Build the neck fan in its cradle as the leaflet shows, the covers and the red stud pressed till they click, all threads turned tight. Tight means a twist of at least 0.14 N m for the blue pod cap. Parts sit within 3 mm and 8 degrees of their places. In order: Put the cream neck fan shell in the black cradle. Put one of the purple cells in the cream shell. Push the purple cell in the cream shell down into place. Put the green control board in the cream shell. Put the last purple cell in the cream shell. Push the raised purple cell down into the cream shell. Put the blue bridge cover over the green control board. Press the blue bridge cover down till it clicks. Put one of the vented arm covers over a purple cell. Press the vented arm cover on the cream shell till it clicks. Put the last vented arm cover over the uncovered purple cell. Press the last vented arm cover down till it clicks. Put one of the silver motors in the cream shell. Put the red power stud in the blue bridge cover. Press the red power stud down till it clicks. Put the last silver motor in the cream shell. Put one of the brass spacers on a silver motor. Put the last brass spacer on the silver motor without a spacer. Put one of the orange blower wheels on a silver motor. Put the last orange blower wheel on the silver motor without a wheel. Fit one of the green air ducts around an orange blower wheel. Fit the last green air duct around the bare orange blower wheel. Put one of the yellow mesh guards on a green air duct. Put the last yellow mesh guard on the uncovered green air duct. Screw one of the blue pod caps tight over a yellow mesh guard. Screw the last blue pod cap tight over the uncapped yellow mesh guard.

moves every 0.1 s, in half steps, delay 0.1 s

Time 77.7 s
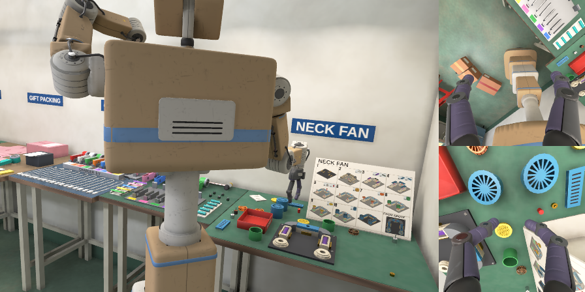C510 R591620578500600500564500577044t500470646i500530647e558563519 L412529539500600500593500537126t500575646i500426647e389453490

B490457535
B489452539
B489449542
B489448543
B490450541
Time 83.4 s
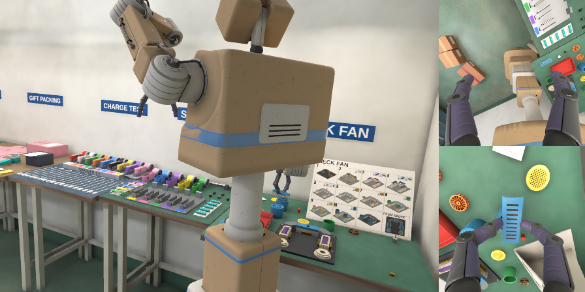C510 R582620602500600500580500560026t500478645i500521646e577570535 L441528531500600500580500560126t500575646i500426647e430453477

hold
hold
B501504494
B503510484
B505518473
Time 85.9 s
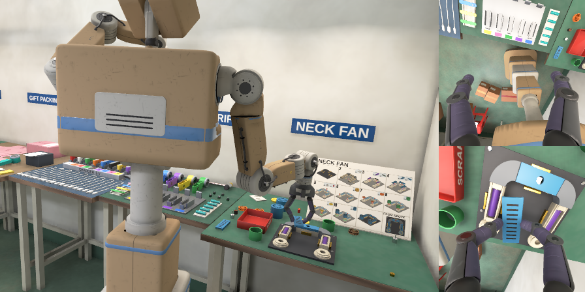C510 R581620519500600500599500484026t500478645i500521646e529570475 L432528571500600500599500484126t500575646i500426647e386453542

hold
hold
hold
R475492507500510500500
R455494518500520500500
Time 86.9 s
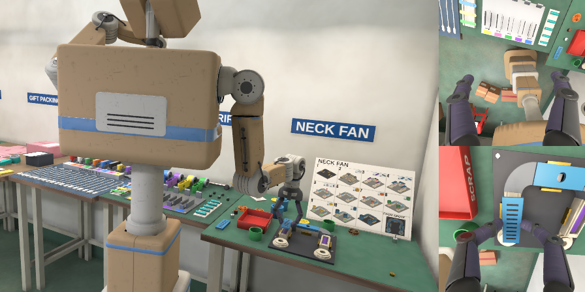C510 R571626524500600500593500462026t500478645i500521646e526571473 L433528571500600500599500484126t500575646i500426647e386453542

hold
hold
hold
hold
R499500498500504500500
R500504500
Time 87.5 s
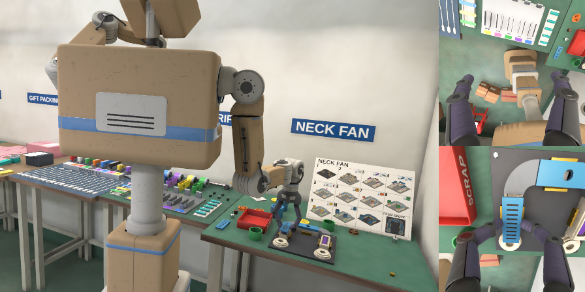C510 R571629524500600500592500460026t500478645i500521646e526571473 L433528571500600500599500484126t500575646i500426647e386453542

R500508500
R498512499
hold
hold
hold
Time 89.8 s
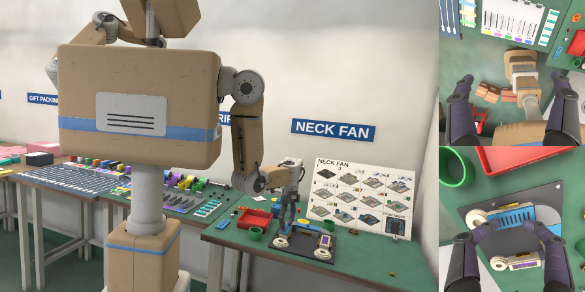C510 R572628525501600500559499580037t500473646i500527647e525571476 L433528571500600500599500484126t500575646i500426647e386453542

R499508498
R499510498
R497512497i500501500
R497516497
R497520497
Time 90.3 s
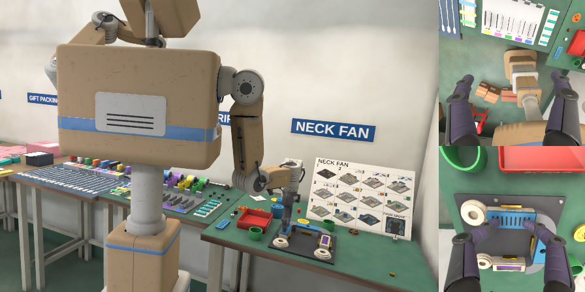C510 R571629525500600500541500591037t500472645i500526646e526570477 L432528571500600500599500484126t500575646i500426647e386453542

R499524496t500503500i500496500
R499526496t500507499i500489498
Rt500513498i500482496
R497526495t500513497i500481495
Ri500487497
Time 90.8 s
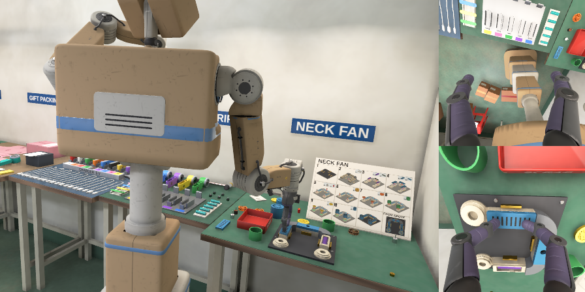C510 R571630525500600499542501591031t500473644i500521644e527570477 L432529571500600500599500484126t500575646i500426647e387453542

Rt500496503i500514504
Rt500495504
Rt500494505
R500520500t500495504i500515504
R499504498t500495504i500514504
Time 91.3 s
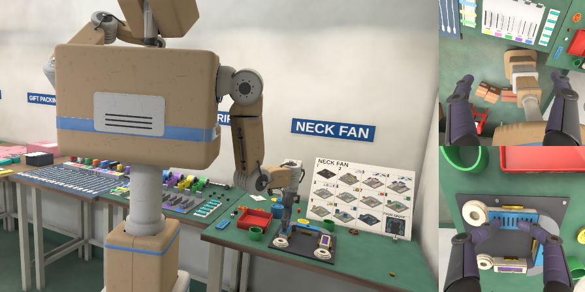C510 R571630525499600498542502591027t500474644i500518643e527570477 L432529571500600500599500484126t500575646i500426647e387453542

R494488498505504497500t500492504i500517504
R469474506505524497500i500516503
R438466512502548499500i500510501
R412476519502562499500t500502498i500498499
R397488525501568498500i500494499
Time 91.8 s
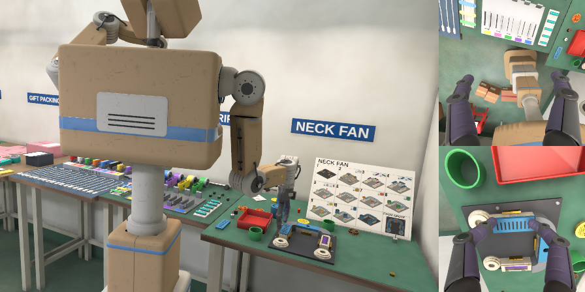C510 R565626527500600500556500583054t500466648i500536648e521571476 L433528571500600500599500484126t500575646i500426647e387453541

R394496528500572500500t500503498i500493499
R399498527501572502500
R396500529501572502500
R394498528502572501500e493500502
R395498526500572500500
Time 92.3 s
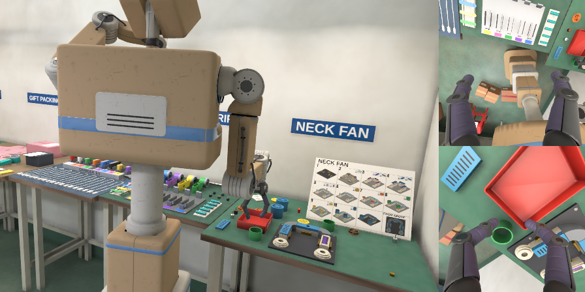C510 R538625534500600500595500532044t500470646i500530647e517572470 L433528571500600500599500484126t500575646i500426647e387453542

R395502526502572501500
R407514526501568502500
R419528523501564502500
R451536513502546501500
R478536504502528501500
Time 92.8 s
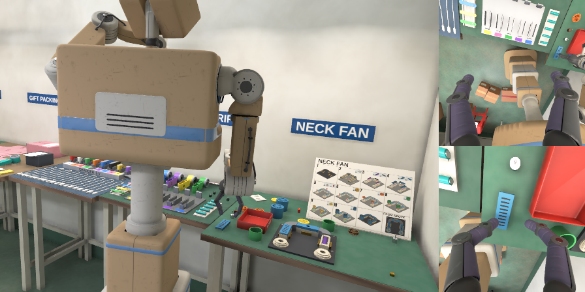C510 R515627541500600500597499476043t500470646i500530647e516572474 L433528571500600500599500484126t500575646i500426647e387453541

R494520500501512502500
R499504498499504502500
hold
hold
hold
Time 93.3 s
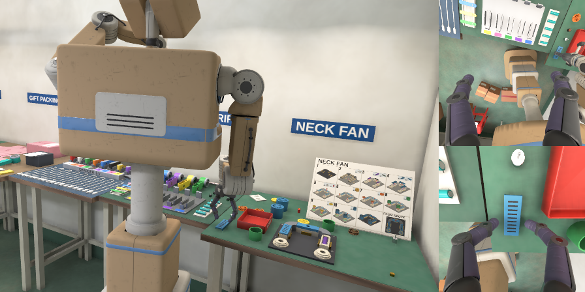C510 R510633542500600500591500458043t500470646i500530647e515571475 L433528571500600500599500484126t500575646i500426647e386453541

hold
R500510500
R500522500
R501526498
R499520498
R499510498
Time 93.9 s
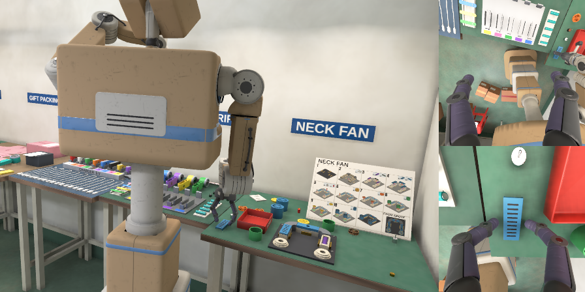C510 R510637543500600499591500458043t500470646i500530647e515571475 L433528571500600500599500484126t500575646i500426647e387453541

hold
hold
Rt500505500i500495500
hold
Rt500505500
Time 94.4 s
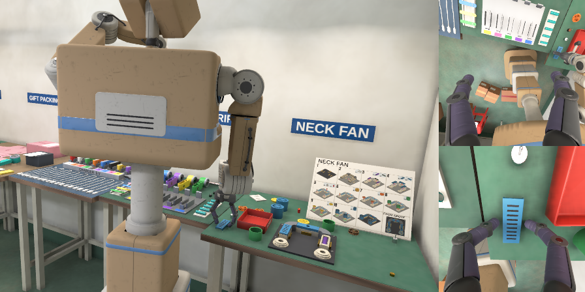C510 R510639543500600500591500458040t500472646i500528646e515571475 L433528571500600500599500484126t500575646i500426647e387453541

Rt500505500i500495500
Rt500505500i500495500
hold
Rt500504499i500495499
Rt500509497i500488496
Rt500513495i500481493
Rt500513495i500481493
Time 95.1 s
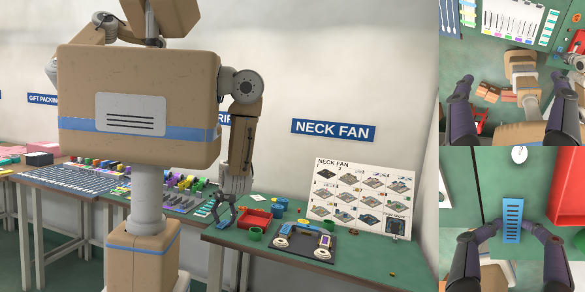C510 R510639543500600500591500458028t500478646i500522646e515571475 L433528571500600500599500484126t500575646i500426647e387453541

Rt500513496
hold
hold
R501484498
R503468497
R512452493
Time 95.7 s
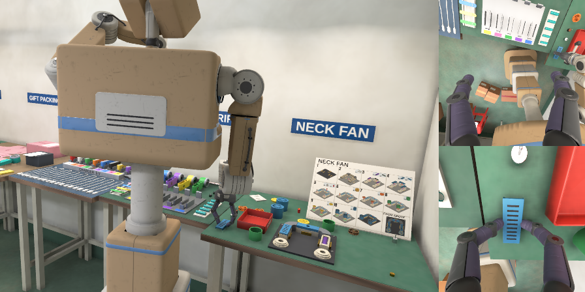C510 R510638543500600500591500458027t500479646i500522646e515571475 L433528571500600500599500484126t500575646i500426647e387453541

R526442489
R556446478
R586458468
R602476462
R605490461
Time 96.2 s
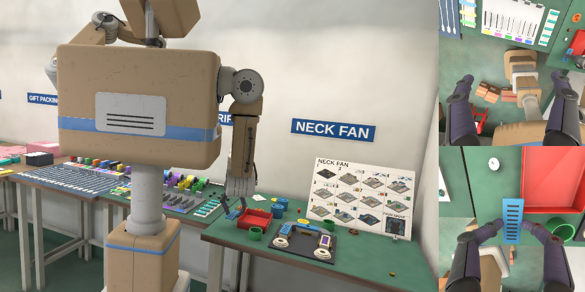C510 R522625538500600500591500458027t500479646i500522646e517572470 L433528571500600500599500484126t500575646i500426647e386453542

R607496462501500498500
R606498464
R606500464
R606498464
R607498462
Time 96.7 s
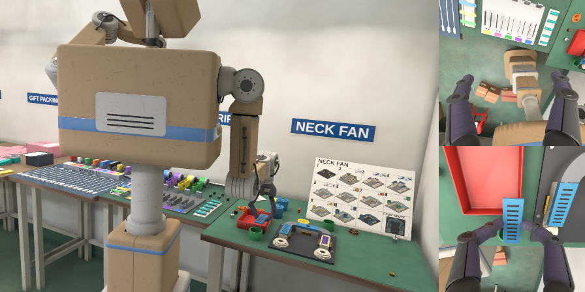C510 R550625528499600501591501458027t500479646i500522646e519572468 L433528571500600500599500484126t500575646i500426647e386453542

R605498461
R609496460
R606496464
R606496464
R604496463
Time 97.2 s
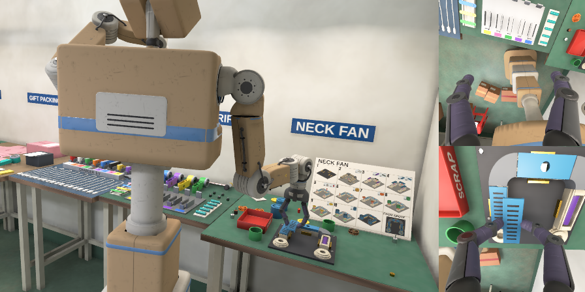C510 R579625518499600501591501458027t500479646i500522646e528571473 L433528571500600500599500484126t500575646i500426647e386453542

R600498462
R591504465
R561514476
R533522486
R510514494
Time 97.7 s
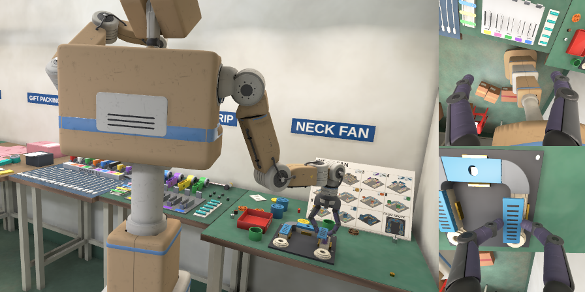C510 R604627509499600500591501458026t500479646i500522646e543566478 L433528571500600500599500484126t500575646i500426647e386453542

R501502498
hold
hold
hold
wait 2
R496496499
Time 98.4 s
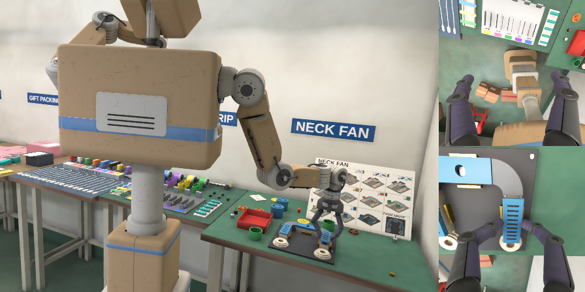C510 R605629509500600500591500458026t500479646i500522646e544565478 L433528571500600500599500484126t500575646i500426647e386453542

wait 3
R496502499
R496508499
R498510499
R500508500
R499504498
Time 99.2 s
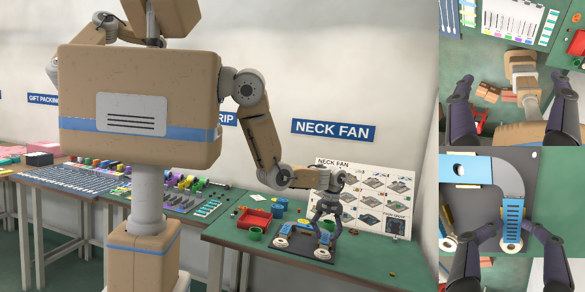C510 R605631509500600500591500458026t500479646i500522646e544565478 L433528571500600500599500484126t500575646i500426647e386453542

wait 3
Rt500506498i500490497
Rt500501500i500499500
Rt500498500i500502500
Rt500496500i500504500
hold
hold
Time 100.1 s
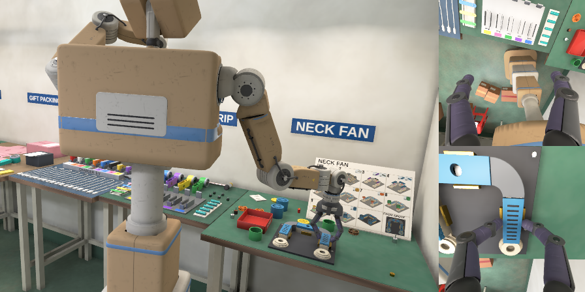C510 R605632509500600500591500458031t500476646i500524646e545565478 L433528571500600500599500484126t500575646i500426647e386453542

Rt500498500
hold
R498488499500488500500
R498476499500468500500t500499500
R499474498500446500500
R499484498500426500500
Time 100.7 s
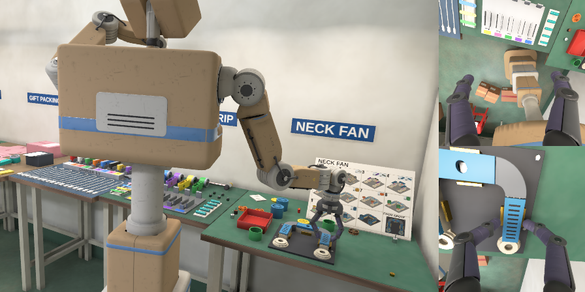C510 R605631509500600500593500464037t500473646i500526646e545565478 L433528571500600500599500484126t500575646i500426647e386453542

R499492498500410500500
R499494498500400500500i500501501
R499496498500400500500e520490495
R498496499500398500500
R498496499502404501500
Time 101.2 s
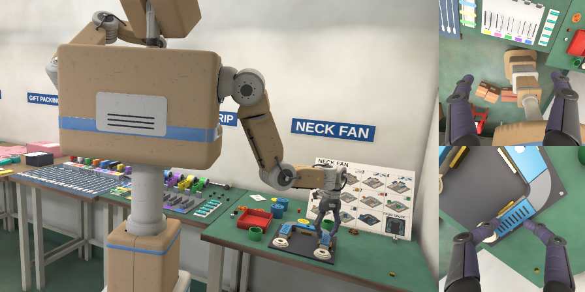C510 R605628509500600500588500548038t500473646i500527647e547564477 L433528571500600500599500484126t500575646i500426647e386453542

R498494499502414501500
R497498497500440500500
R497504497500472500500
R497508497
R496510499500500500500
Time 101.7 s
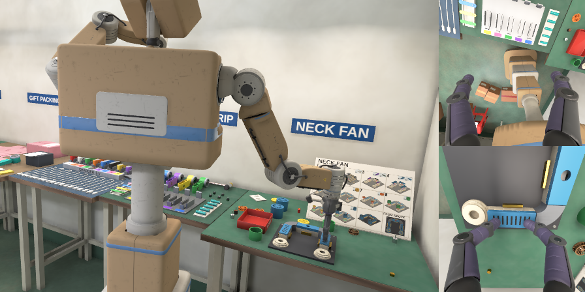C510 R605629509501600500542500591038t500473646i500527647e550562475 L433528571500600500599500484126t500575646i500426647e386453542

R497514497
R497520497
R497524497i500499500
R497526497t500506499i500492499
R497526497t500510498i500485497
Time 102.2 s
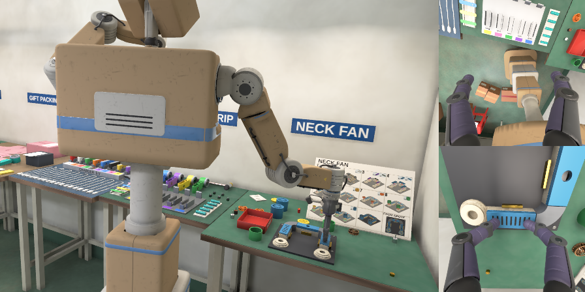C510 R605630509501600500541499591039t500472645i500527646e552562475 L432528571500600500599500484126t500575646i500426647e387453542

Rt500514497i500480495
hold
Ri500491498
Rt500495504i500516505
Rt500494504
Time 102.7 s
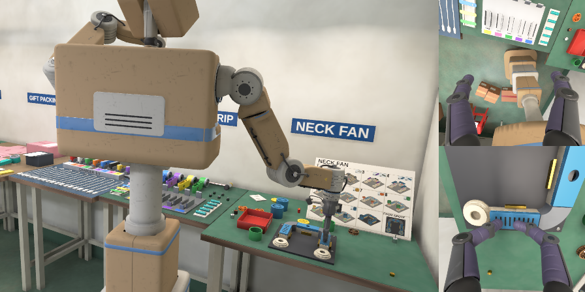C510 R605630508500600498541502591015t500477643i500509641e553561475 L432528571500600500599500484126t500575646i500426647e387453542

Rt500494504
R498514501t500495504i500513503
R496496499i500513504
R482478505504506499500t500503501i500504502
R459464520504512499500t500503498i500494499
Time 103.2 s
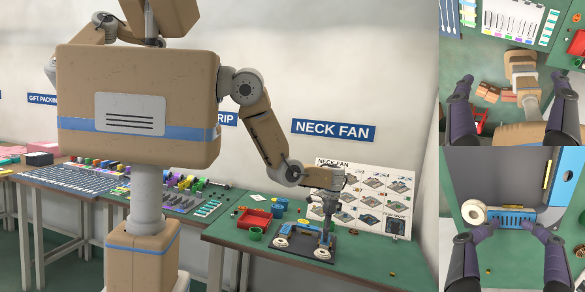C510 R605629509500600499541501591037t500472647i500525646e552562476 L433529571500600500599500484126t500575646i500426647e387453542

R434462535502516499500t500510496i500483495
R414476548501520498500t500513496i500478493
R408490555500522500500t500502500i500499500
R407498557499522502500t500496502i500510503
R407498557501522502500
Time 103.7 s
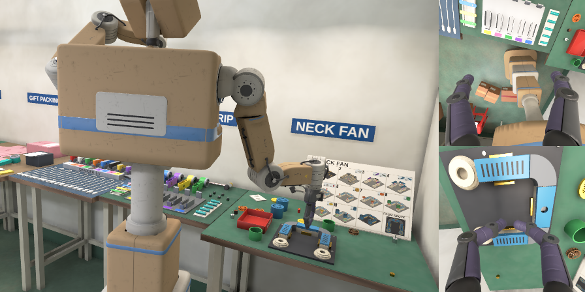C510 R591624518501600500552500585011t500483643i500510642e536567481 L432528571500600500599500484126t500575646i500426647e386453542

R405498556502520501500
R405496556500520500500i500503501
R405498556500520500500
R409498555502520501500
R407498557502520501500
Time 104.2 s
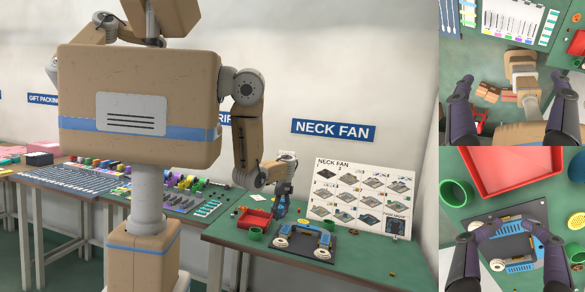C510 R565624535501600499569500572030t500477646i500523646e525569482 L433528571500600500599500484126t500575646i500426647e386453542

R408496555502520501500
R408496555501520502500
R409496555501520502500
R409498555500520500500
R409500555500520500500
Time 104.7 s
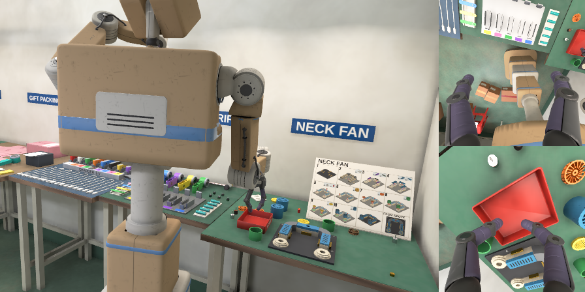C510 R543624550500600500580500560030t500477646i500523647e521568487 L433528571500600500599500484126t500575646i500426647e386453542

R415502551502520501500
R430510541502516501500
R460520522502510501500
R483520510
hold
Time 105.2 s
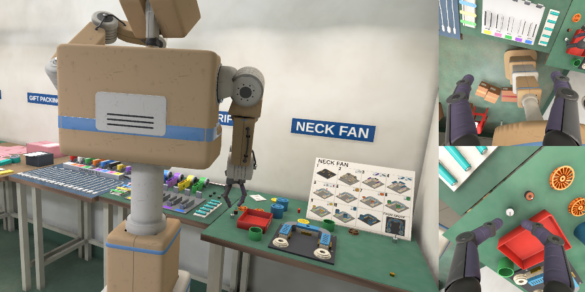C510 R522626563501600500589499546030t500477646i500523647e519565495 L433528571500600500599500484126t500575646i500426647e386453542

hold
hold
hold
R497510495
R497522495
